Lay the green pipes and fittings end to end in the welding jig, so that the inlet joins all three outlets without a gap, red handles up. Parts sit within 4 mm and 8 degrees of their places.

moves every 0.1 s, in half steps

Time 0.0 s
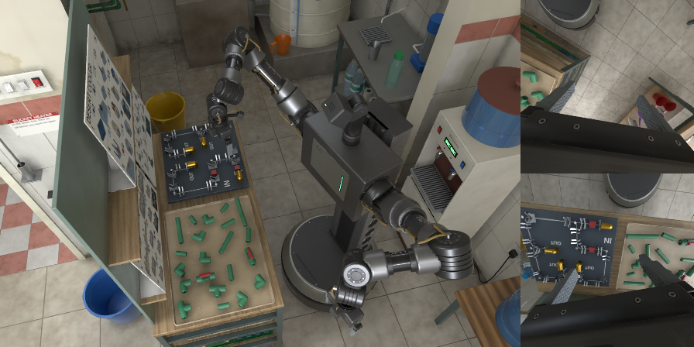C554 R457812514500600500552500415110e476736574 L557823346500600500552500415110e617739359

hold
R500496500 L500496500
R500486500e500486500 L500486500e500486500
R500472500e500472500 L500472500e500472500
R502460501e500460500 L500460500e500460500
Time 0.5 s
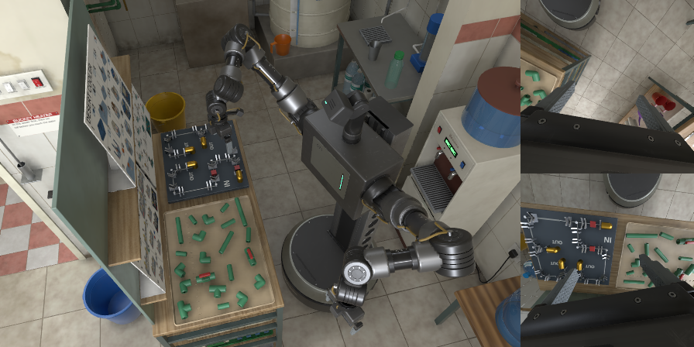C554 R457808514500600500552500415110e476733574 L557819346500600500552500415110e617736359

R502450501e503454500 L502452501e500456503
R500448500e506452499 L502448501e502452504
R500454500e501456498 L500454500e500456503
R500458500e500458500 L500458500e500458500
R500460500e500458500 L500458500e500458500
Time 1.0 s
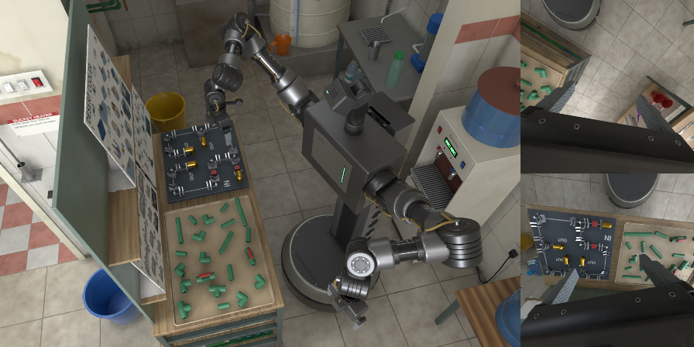C554 R457795514500600500552500415110e477721574 L557806346500600500552500415110e617724359

R500460500e500460500 L500458500e500460500
R500458500e500460500 L500460500e500460500
R500460500e500460500 L500460500e500460500
R500462500e498460499 L500462500e500460500
R500462500e497462500 L500462500e501462498
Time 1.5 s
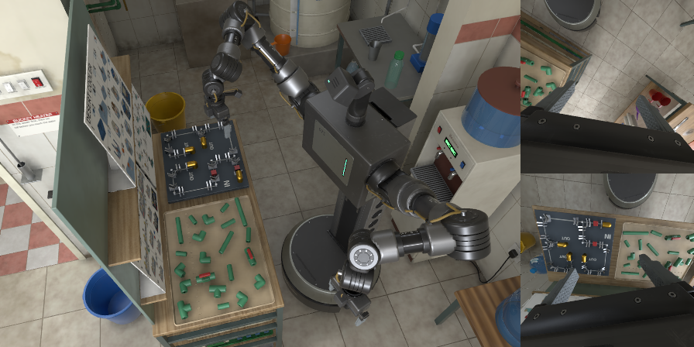C554 R457784514500600500552500415110e477710574 L557795346500600500552500415110e617713359

R500462500e499460502 L500462500e501460498
R500460500e500458500 L500460500e501460498
R500466500e497462500 L502466501e500462497
R502478501e494472501 L502478501e499472494
hold
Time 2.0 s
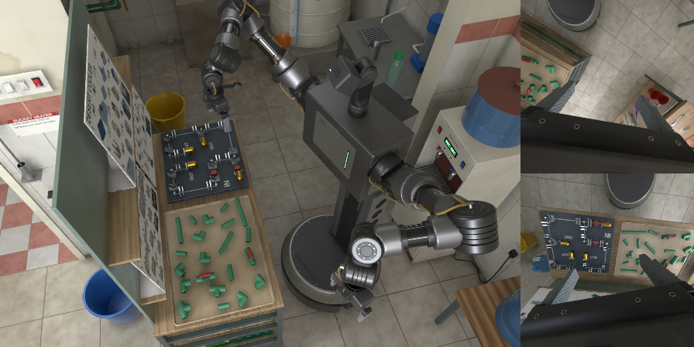C554 R457776514500600500552500415110e476700574 L557787346500600500552500415110e617704359

hold
hold
hold
hold
R500498500 B500500502
B500500511
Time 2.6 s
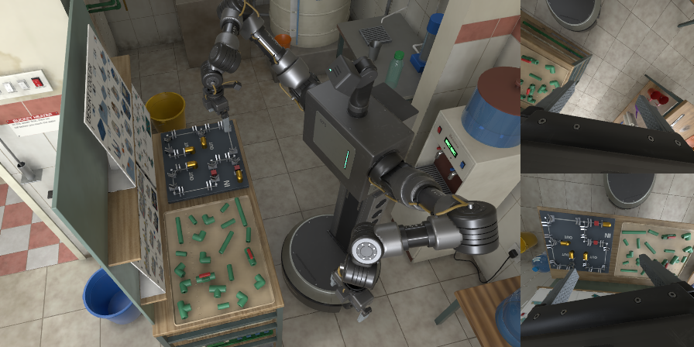C554 R457776514500600500552500415110e476700574 L557787346500600500553500415110e617704359

B500500527
B500500544
R504498495 L505500496 B500500556
B500500564
R502498497 L506500499 B500500565
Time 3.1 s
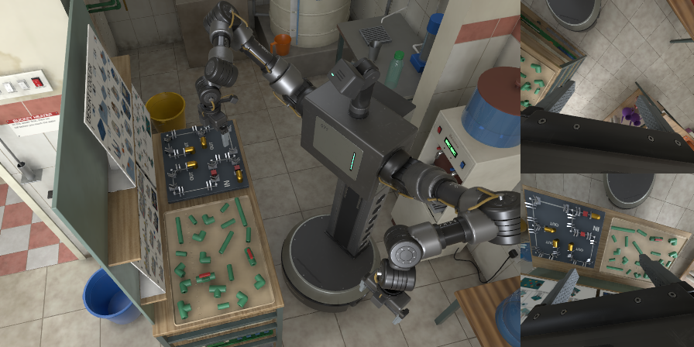C554 R456776491500600500566500425110e464700554 L583787342500600500566500425110e640704366

B500500561
B500500550
L496498502 B500500537
R498500503 B500500520
R498500503
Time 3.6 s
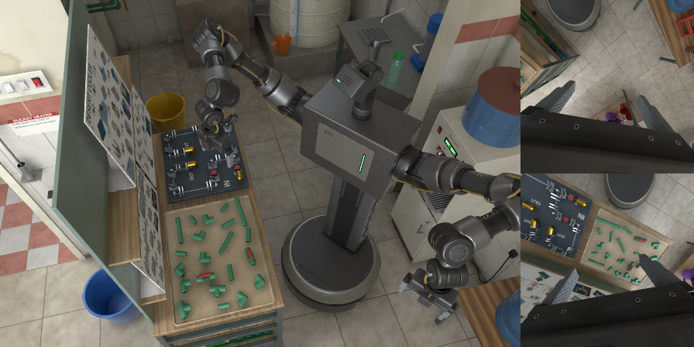C554 R458776469500600500578500437110e456700532 L609787344500600500578500437110e661704376

L494498501
R498500503
hold
hold
L503502500
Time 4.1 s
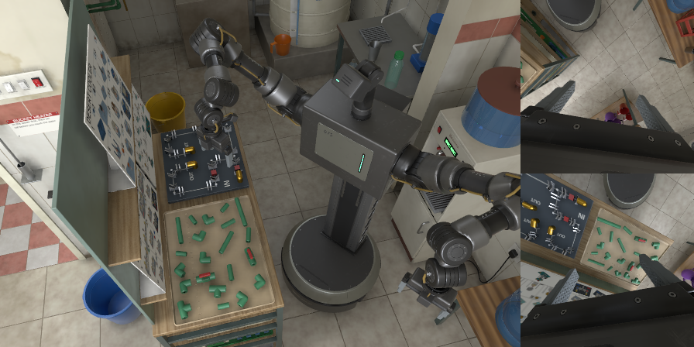C554 R458776470500600500577500437110e457700533 L608787344500600500578500437110e660703376

hold
hold
hold
R499500502
R496500505500502500500
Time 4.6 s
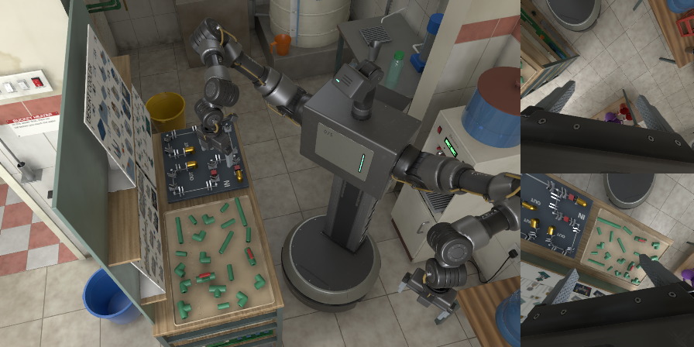C554 R458776470500600500577500437110e457700533 L608787344500600500578500437110e660704376

R490498510497504500500
R484496518496506499500
R478498526496508499500e502504534
R472498531494512498500e505504544
R469500539492514497500e503512552
